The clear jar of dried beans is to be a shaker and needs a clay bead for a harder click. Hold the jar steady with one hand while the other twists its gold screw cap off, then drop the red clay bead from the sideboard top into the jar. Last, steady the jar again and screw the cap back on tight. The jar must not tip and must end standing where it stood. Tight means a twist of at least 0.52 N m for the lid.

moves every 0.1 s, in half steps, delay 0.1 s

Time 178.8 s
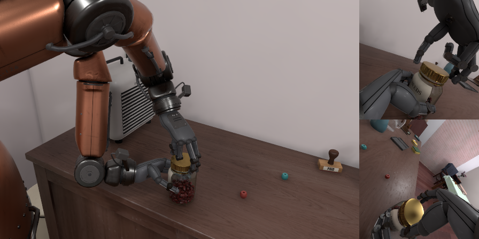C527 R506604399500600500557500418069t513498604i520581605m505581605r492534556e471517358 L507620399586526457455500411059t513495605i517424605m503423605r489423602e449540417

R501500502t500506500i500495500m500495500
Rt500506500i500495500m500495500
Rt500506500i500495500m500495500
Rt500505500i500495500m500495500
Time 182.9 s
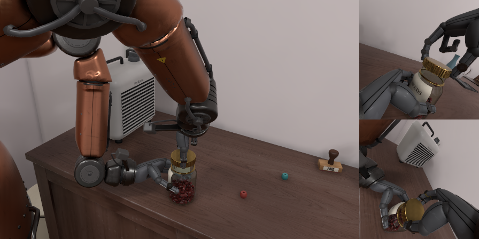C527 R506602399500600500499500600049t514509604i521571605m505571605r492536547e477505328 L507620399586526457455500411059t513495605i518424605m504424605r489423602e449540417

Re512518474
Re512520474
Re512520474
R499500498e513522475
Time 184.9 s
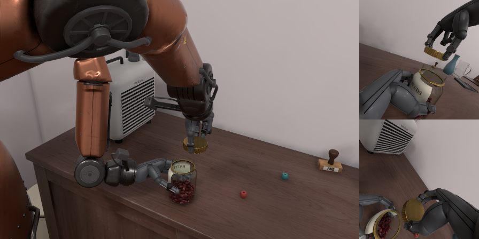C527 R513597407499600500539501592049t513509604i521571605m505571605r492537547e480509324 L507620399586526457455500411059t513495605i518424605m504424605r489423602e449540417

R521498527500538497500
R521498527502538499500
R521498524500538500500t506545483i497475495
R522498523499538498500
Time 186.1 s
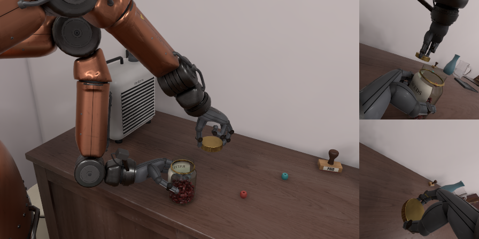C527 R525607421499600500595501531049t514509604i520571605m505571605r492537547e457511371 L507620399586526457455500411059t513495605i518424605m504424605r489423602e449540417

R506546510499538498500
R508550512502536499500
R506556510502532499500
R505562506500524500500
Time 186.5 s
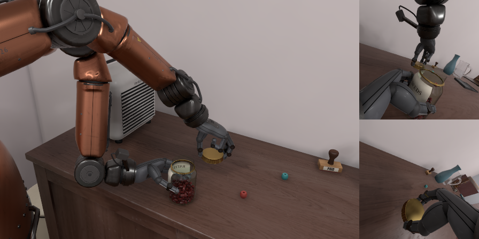C527 R527617424500600500600500504049t514509604i520571605m505571605r492537547e455525379 L507620399586526457455500411059t513495605i518424605m504424605r489423602e449540417

R503560503500514500500t502545483
R500546500
R499526498
R500510500
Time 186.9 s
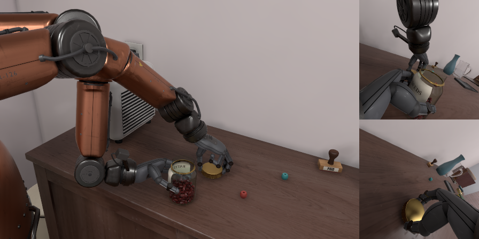C527 R527629424500600500600500495049t512509604i520571605m505571605r492537547e455539381 L507620399586526457455500411059t513495605i518424605m504424605r489423602e449540417

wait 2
Rt504542487i498478496m500479494 Lt504450484i499529496m500517498
Rt501520497i499490499m500490498 Lt501477498i499513500m500508500r500503500
R499498498t500499500i500501500m500501500 Lt500501500i500499500m500499500r500499500
Rt500498500i500503500m500502500 Lt500503500i500497500m500498500r500497500
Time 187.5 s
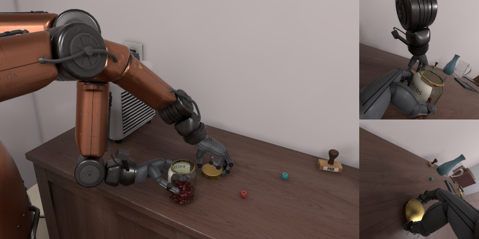C527 R527629424500600500600500495050t512508604i520571605m505571605r492537547e455540381 L507620399586526457455500411060t513496605i518424605m503423605r489423602e449540417

Rt500496499i500504500m500504500 Lt500504499i501495500m500495500r500495500
Rt501486499i500513500m500512500r500499503 Lt501514498i500491500m500487500r500488500
Rt501487499i500511500m500513500r500499504 Lt500511499i500493500m500489500r500493500
Rt501494500i500504500m501506500r500499504 Lt500504500i500497500m500496500r500499500
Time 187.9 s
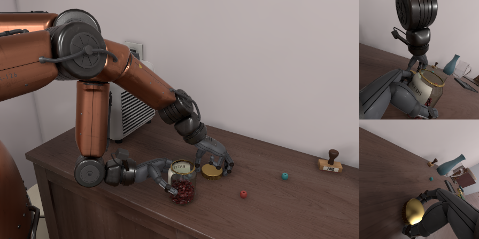C527 R527629424500600500600500495068t512499604i520581606m505580605r492536548e455539381 L507620399586526457455500411078t513506604i518415605m503414606r489414602e449540417

Rt500501501i500496500m501497500r500499505 Lt500497501i500504500m500505500r500505500
Rt500504501 Lt500495501m500507500
Rr500499504
Lt500498500m500502500
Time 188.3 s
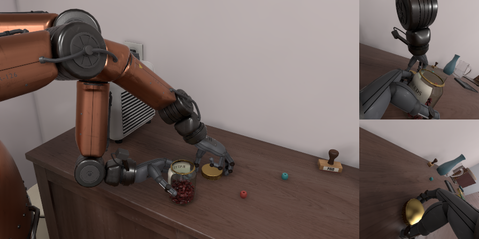C527 R527629424500600500600500495069t512498604i520579606m505580605r492535553e455539381 L507620399586526457455500411075t513505604i518418606m503417605r489417602e449540417

hold
Lt500499500
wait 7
R500486500
R502466499
R510454484504502499500
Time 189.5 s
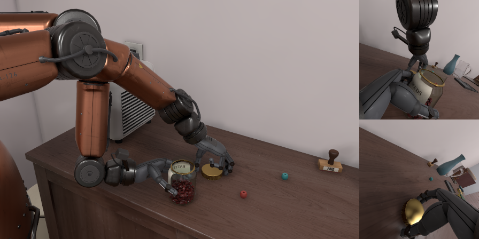C527 R527628424500600500600500495068t512499605i520579605m506580605r492534555e455539381 L507620399586526457455500411073t513504604i518418605m503418605r489418602e449540417

R520450462513504500500
R534464439521506497500
R544486420527508498500
R548498411530508498500
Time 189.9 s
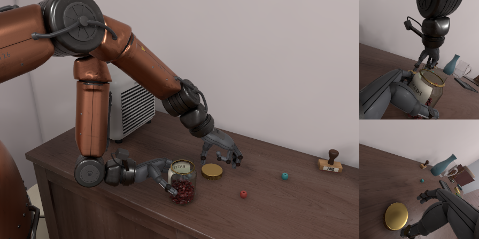C527 R532619417501600509600500492068t512499605i520579605m506580605r492534555e456527379 L507620399586526457455500411073t513504604i518418605m503418605r489418602e449540417

R547500414530508495500
R539500426526506496500
R529500445519504497500
R518500469510504499500
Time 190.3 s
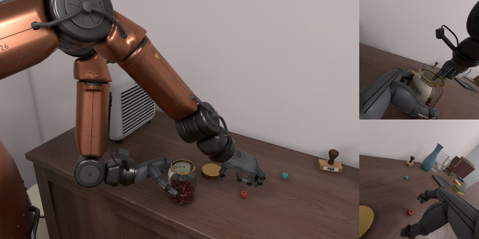C527 R541619400504595530599500487068t512499605i520579605m506580605r492534555e463522372 L507620399586526457455500411073t513504604i518418605m503418605r489418602e449540417

hold
hold
hold
R500510506t500502500i500498500m500498500
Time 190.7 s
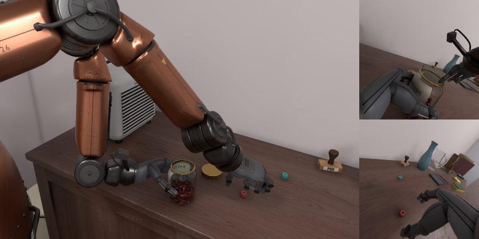C527 R544619396505594535599501485068t512499605i520579605m506580605r492534555e465522369 L507620399586526457455500411073t513504604i518418605m503418605r489418602e449540417

R502520511t500512500i500489500m500488500
R505528515i500489500
R503530516t500511500i500489500m500488500
R502524511502500499500t500510500i500490500m500495500
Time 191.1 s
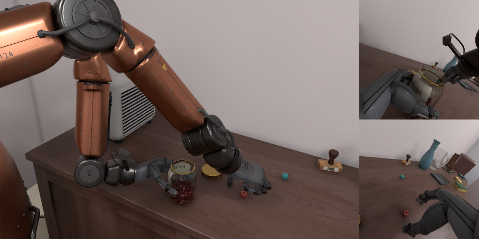C527 R544623398505594534599501485051t512507605i520571606m506571606r492534555e465526370 L507620399586526457455500411073t513504604i518418605m503418605r489418602e449540417

R501518510t500505500i500495500m500494500
R501514507i500495500m500495500
R500512503t500503500
R500510503t500504499i500496499m500498499
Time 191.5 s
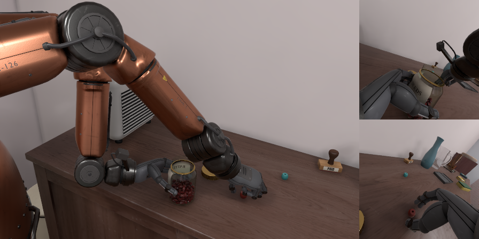C527 R545627400505594535599500485035t512515605i520563606m505563606r492534555e465532371 L507620399586526457455500411073t513504604i518418605m503418605r489418602e449540417

R500508503t501514497i499493498m500494498r500500498
Rt500501500i500501500m500499500r500499500
R500500500i500502501m500501501
Rm500503501r500500501
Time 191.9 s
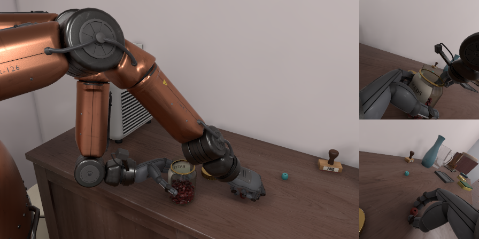C527 R545629401505594535599500485022t513523603i520557604m505558604r492534554e465533372 L507620399586526457455500411073t513504604i518418605m503418605r489418602e449540417

Ri500501500
Rt500505500i500494500m500496500
hold
Rm500495500
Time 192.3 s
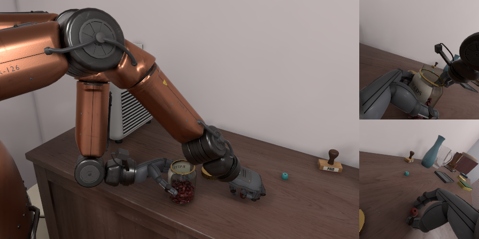C527 R545629401505594535599500485025t512520605i520558606m506559605r492534555e465533372 L507620399586526457455500411073t513504604i518418605m503418605r489418602e449540417

Rt500505500i500494500m500495500
Ri500494500m500495500
Rt500504500i500494500m500495500
Rt500504500i500493500m500495500
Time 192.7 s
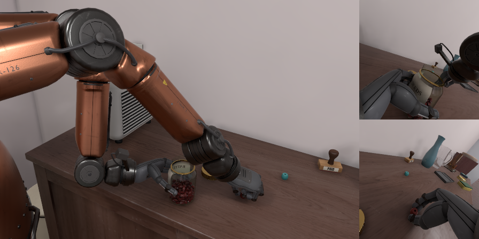C527 R545629401505594535599500485014t512525605i520551606m506552605r492534555e465533372 L507620399586526457455500411073t513504604i518418605m503418605r489418602e449540417

Rt500499500i500499499m500495500
Rt500501500i499498499m500499500
Rt501510497i498494498m499497498r500500499
Rt502519494i498490497m499495497r500500497
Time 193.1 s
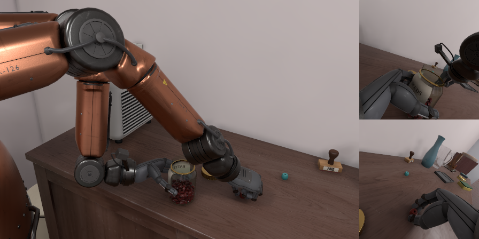C527 R545629401505594535599500485012t512524605i520549606m506549605r492534555e465533372 L507620399586526457455500411073t513504604i518418605m503418605r489418602e449540417

Rt503524491i498488496m499492496
R500500500i498488495
Rm500491496r500500498
Ri497488495r500500498
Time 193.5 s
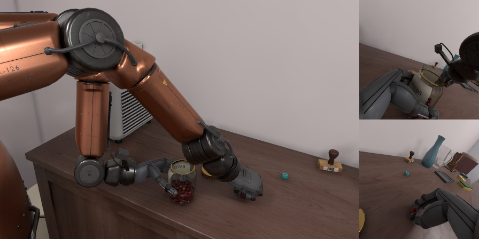C527 R545629401505594535599500485009t512527604i521548606m505549605r492534552e465533372 L507620399586526457455500411073t513504604i518418605m503418605r489418602e449540417

Rr500500498
hold
R498496501r500500498
R493480501
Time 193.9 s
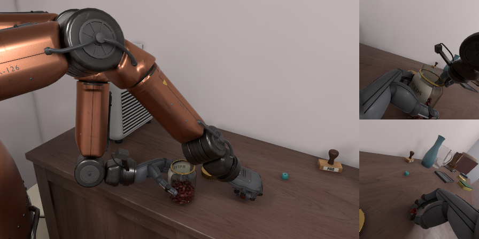C527 R545629401505594535599500485009t512527604i520548606m505550605r492534550e465534372 L507620399586526457455500411073t513504604i518418605m503418605r489418602e449540417

R486458499500498500500
R480434499499496498500t503521492m499490495r500501498
R477418498497492500500
R473410499498490501500
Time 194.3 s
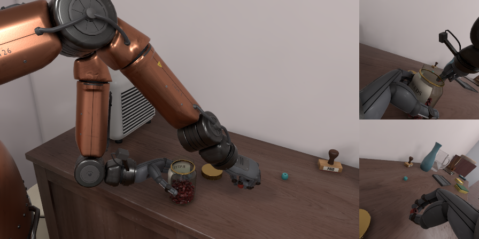C527 R542619401505594534599499487009t512528604i520548606m505550605r492535548e463525372 L507620399586526457455500411073t513504604i518418605m503418605r489418602e449540417

R467412499498488501500
R452420497497486500500r500501499
R436436497497486500500
R422458496497486500500e441444509
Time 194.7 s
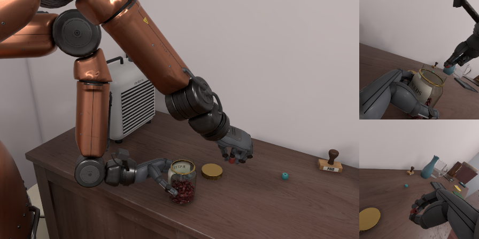C527 R533601400502594533600499496008t512528604i520548606m505550605r492536547e458506367 L507620399586526457455500411073t513504604i518418605m503418605r489418602e449540417

R414480495497486500500e435462522
R411496498498488501500e433476529
R418508497498490501500
R435516495498494501500
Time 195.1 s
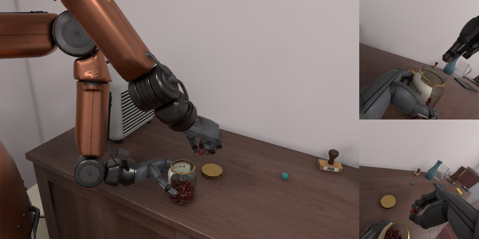C527 R514597399498595532600500506008t512528604i520548606m505550605r492536546e444497371 L507620399586526457455500411073t513504604i518418605m503418605r489418602e449540417

R458520497
R480514499
R494504500
R498500501500498500500
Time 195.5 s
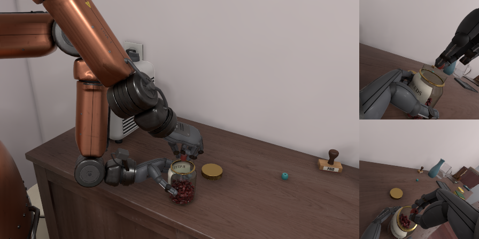C527 R506601398498595532600500508008t512528604i520548606m505550605r492536546e437498376 L507620399586526457455500411073t513504604i518418605m503418605r489418602e449540417

hold
hold
R498498501t502516495i498491497m500492497
Rt501505499i499497499m500497499
Rt500499500i500501500m500501500
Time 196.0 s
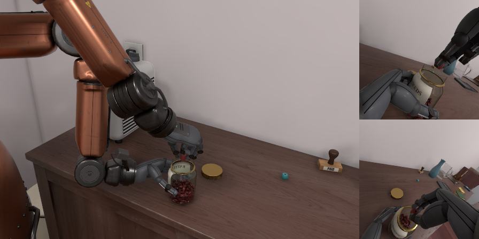C527 R506601399497595532600500509009t512527604i520548606m505550605r492536546e437498376 L507620399586526457455500411073t513504604i518418605m503418605r489418602e449540417

Rt500497500i500503500m500503500
Rt500495500i500505500m500506500
R500496503t501484500i501519499m500518500r500499504
R513484515494500500500t501474500i499527500m500526500r500498505
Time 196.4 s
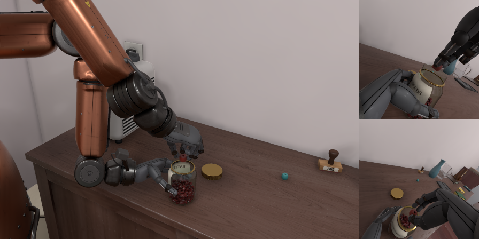C527 R506601399497595532600500509017t512523605i520552606m505554605r492536547e436498376 L507620399586526457455500411073t513504604i518418605m503418605r489418602e449540417

R530474535486500499500t501477500i500526500m500524500r500498506
R550484557480498499500i499516499r500499505
R560502572475496498500i500506499r500500504
R564528574473498497500
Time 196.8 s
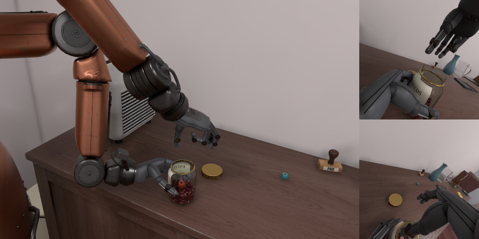C527 R514598408498598521600500510069t513499605i520580606m505580606r492534553e440497374 L507620399586526457455500411073t513504604i518418605m503418605r489418602e449540417

R555552566476498497500
R541574554482498497500
R531582539487498498500
R521574527492498499500
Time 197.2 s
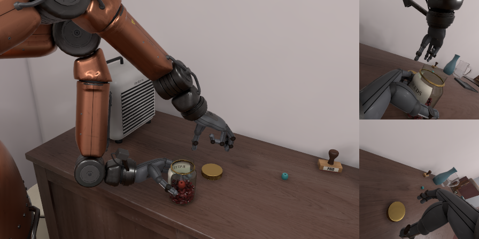C527 R525610421499600504599500511071t513498605i520581605m505581605r492534555e452514377 L507620399586526457455500411073t513504604i518418605m503418605r489418602e449540417

R513554518494500500500
R505528509
hold
R500498500
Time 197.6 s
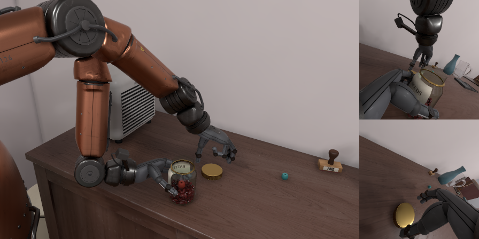C527 R528620424499600500599501512071t513498605i520581605m505581605r492534555e456529379 L507620399586526457455500411073t513504604i518418605m503418605r489418602e449540417

R500498500
hold
hold
hold
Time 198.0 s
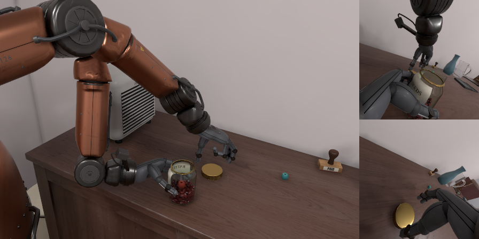C527 R528620424500600500599500512071t513498605i520581605m505581605r492534555e456529379 L507620399586526457455500411073t513504604i518418605m503418605r489418602e449540417

hold
hold
hold
hold
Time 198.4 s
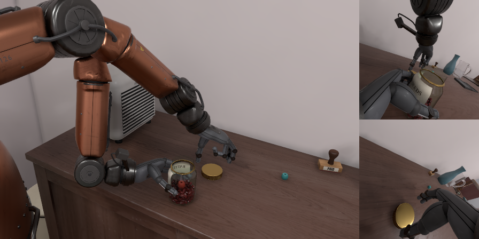C527 R528620424500600500599500512071t513498605i520581605m505581605r492534555e456529379 L507620399586526457455500411073t513504604i518418605m503418605r489418602e449540417

hold
hold
hold
hold
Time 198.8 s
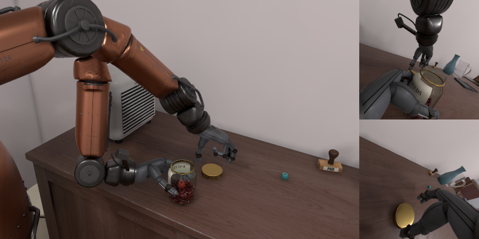C527 R528620424500600500599500512071t513498605i520581605m505581605r492534555e456529379 L507620399586526457455500411073t513504604i518418605m503418605r489418602e449540417

hold
hold
hold
hold
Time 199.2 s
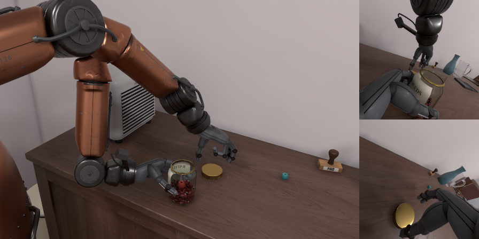C527 R528620424500600500599500512071t513498605i520581605m505581605r492534555e456529379 L507620399586526457455500411073t513504604i518418605m503418605r489418602e449540417

hold
R500514500
R500530500
R500536500
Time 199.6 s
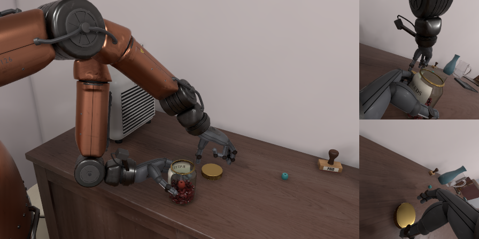C527 R528621424500600500599500512071t513498605i520581605m505581605r492534555e456530379 L507620399586526457455500411073t513504604i518418605m503418605r489418602e449540417

R500530500500498497500
R499524498
R499518498500500500500
R500510500
